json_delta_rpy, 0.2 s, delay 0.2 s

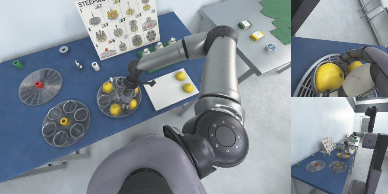R 335 -43 46, 0 0 -100, -58 81 0, 57, tips 13 4 105, 20 73 106, 5 74 105, -8 34 55. Base. Head -24 67. Camera 104 -25 643, 36 -16 -92, -41 -91 0

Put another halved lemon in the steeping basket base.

{"arm": {"grip": 0.59, "thumb": {"thumb_x": 0.0, "thumb_y": 1.0, "thumb_z": 0.0}, "index": {"index_x": 0.0, "index_y": -1.0, "index_z": 0.0}, "middle": {"middle_x": 0.0, "middle_y": -1.0, "middle_z": 0.0}}}
